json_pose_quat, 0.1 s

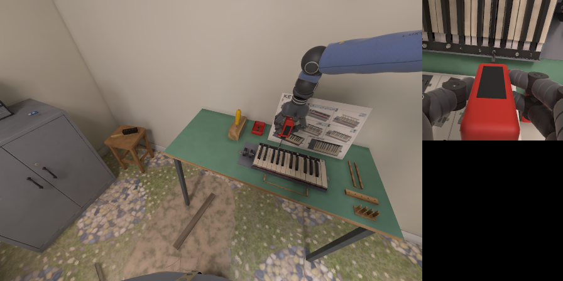R 831 -258 182, 17 -5 -98, 19 98 -1, 36, tips 0 -30 176, 15 28 177, -15 28 177. Base. Camera 130 4 705, 71 14 -69, 19 -98 -1
{"arm": {"position": [0.831, -0.258, 0.182], "rotation": [0.085, 0.097, 0.992, -0.015], "gripper": 0.036, "thumb": [0.000, -0.030, 0.176], "index": [0.015, 0.028, 0.177], "middle": [-0.015, 0.028, 0.177]}, "base": [0.000, 0.000, 0.000]}

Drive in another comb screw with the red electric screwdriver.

{"arm": {"position": [0.831, -0.259, 0.193], "rotation": [0.085, 0.088, 0.992, -0.014], "gripper": 0.021, "thumb": [0.000, -0.004, 0.167], "index": [0.015, 0.006, 0.170], "middle": [-0.015, 0.006, 0.170]}}
